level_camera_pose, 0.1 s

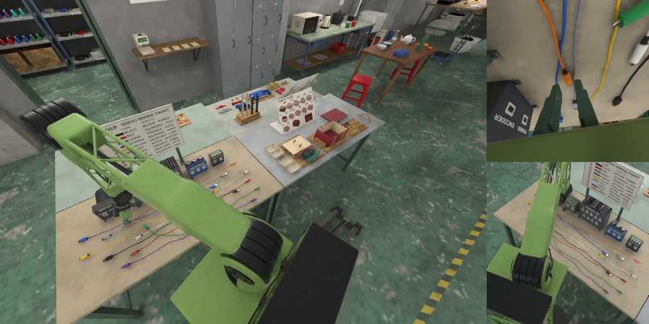R -685 1031 431, -25 94 -24, 70 0 -72, 24. Base. Camera 1062, 0 75 66, 100 0 0
R329758358475594476570500428024 B500500500

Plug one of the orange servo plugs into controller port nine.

R328762357476594476570500429024
